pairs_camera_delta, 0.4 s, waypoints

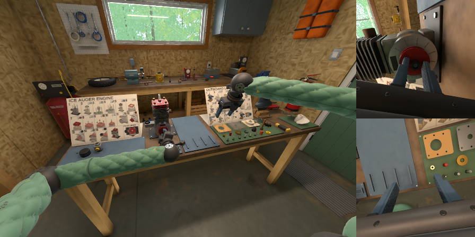R 262 -23 684, -9 64 76, 97 -13 22, 70. L -90 91 754, -26 -36 90, -30 91 28, 26. Base. Camera 518, 0 -86 -50

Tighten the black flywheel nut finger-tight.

R: position x=+0 y=+0 z=+0 | L: position x=+0 y=+0 z=+0 rotation rx=-0.1 ry=+0.0 rz=+0.0 grip=-12
